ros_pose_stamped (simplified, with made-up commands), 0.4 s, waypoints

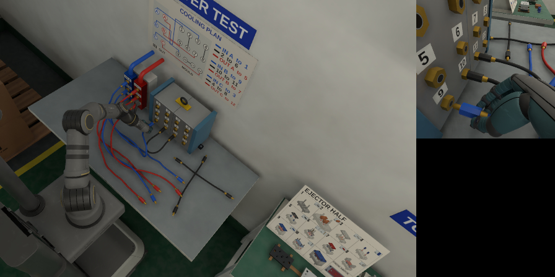R 558 139 58, 60 14 -79, -9 -97 -24, 9, tips 12 26 105, 17 50 105, 4 44 107. Base. Camera -75 -430 1392, 50 19 -84, 61 -77 19
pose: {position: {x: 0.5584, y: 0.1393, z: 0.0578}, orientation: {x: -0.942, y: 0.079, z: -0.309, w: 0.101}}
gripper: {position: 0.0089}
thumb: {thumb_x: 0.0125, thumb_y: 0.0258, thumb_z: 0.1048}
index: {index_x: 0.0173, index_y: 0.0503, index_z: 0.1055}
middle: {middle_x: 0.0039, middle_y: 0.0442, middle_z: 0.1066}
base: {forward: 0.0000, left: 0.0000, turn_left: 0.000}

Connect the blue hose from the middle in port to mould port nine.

pose: {position: {x: 0.5668, y: 0.1386, z: 0.0581}, orientation: {x: -0.941, y: 0.079, z: -0.313, w: 0.101}}
gripper: {position: 0.0000}
thumb: {thumb_x: 0.0141, thumb_y: 0.0440, thumb_z: 0.0987}
index: {index_x: 0.0166, index_y: 0.0389, index_z: 0.1014}
middle: {middle_x: 0.0042, middle_y: 0.0361, middle_z: 0.1025}
base: {forward: 0.0000, left: -0.0001, turn_left: 0.000}
